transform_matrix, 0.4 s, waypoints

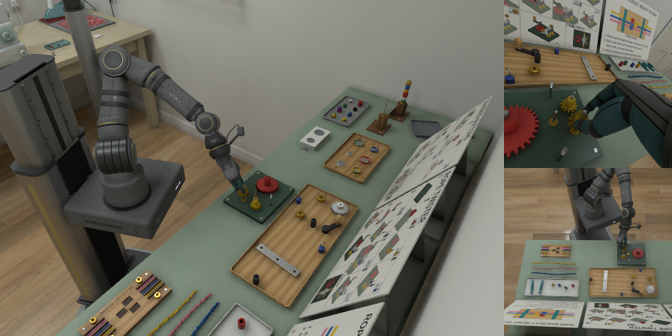R 421 55 67, 36 15 -92, 37 -93 0, 4, tips 13 29 104, 13 52 105, 5 37 53. Base. Camera 629 -724 826, -17 74 -65, 97 23 0
matrix: 0.857 0.365 0.364 0.421 0.334 -0.931 0.147 0.055 0.393 -0.004 -0.920 0.067; gripper: 0.004; thumb: 0.013 0.029 0.104; index: 0.013 0.052 0.105; middle: 0.005 0.037 0.053
base: 0.000 0.000 0.000

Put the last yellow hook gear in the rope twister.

matrix: 0.859 0.358 0.365 0.419 0.327 -0.934 0.146 0.055 0.393 -0.006 -0.920 0.061; gripper: 0.000; thumb: 0.014 0.039 0.101; index: 0.014 0.042 0.102; middle: 0.005 0.038 0.053
